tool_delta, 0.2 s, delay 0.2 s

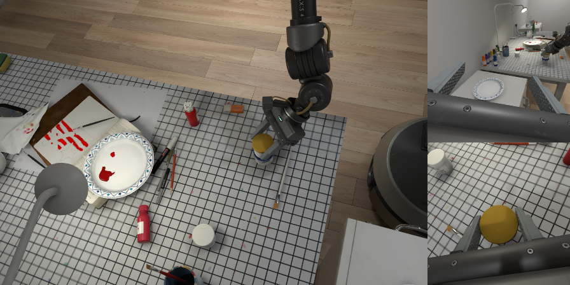R -4 837 443, -65 73 -24, -34 0 94, 56. L 623 591 131, -99 10 -10, -6 33 94, 110. Camera 919, -13 87 48, 99 15 0

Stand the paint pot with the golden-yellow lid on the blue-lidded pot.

R499500501500499500534 L500500500
